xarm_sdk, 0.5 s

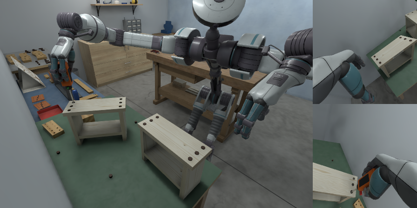R 767 -408 361, 10 -2 -99, 85 52 8, 35, tips 7 32 151, 31 83 153, 8 92 155. L 562 340 335, 0 -1 -100, -97 25 0, 100, tips 21 3 153, 30 -118 155, 6 -118 154. Base. Camera 1047 360 646, -65 -54 -53, -64 77 0
right.set_servo_cartesian([766.9, -408.2, 360.9, 175.7, 3.9, 121.4])
right.set_gripper_position(252)
right.move_thumb(6.9, 32.2, 150.9)
right.move_index(31.0, 83.2, 153.4)
right.move_middle(7.6, 92.5, 155.2)
left.set_servo_cartesian([562.2, 340.3, 335.2, -179.8, -0.6, -104.6])
left.set_gripper_position(717)
left.move_thumb(21.4, 2.5, 153.0)
left.move_index(29.6, -118.2, 154.7)
left.move_middle(5.7, -118.3, 154.3)
base.move(0.0, 0.0, 0.0)

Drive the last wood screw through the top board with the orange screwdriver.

right.set_servo_cartesian([769.5, -409.9, 371.1, 176.2, 3.3, 120.3])
right.set_gripper_position(154)
right.move_thumb(22.2, 53.5, 147.2)
right.move_index(31.1, 74.1, 151.5)
right.move_middle(7.1, 80.8, 152.6)
left.set_servo_cartesian([564.6, 339.1, 334.4, -180.0, -0.6, -104.6])
left.set_gripper_position(714)
left.move_thumb(21.2, 2.4, 153.1)
left.move_index(29.6, -118.1, 154.7)
left.move_middle(5.7, -118.1, 154.3)
base.move(0.1, 0.1, 0.0)
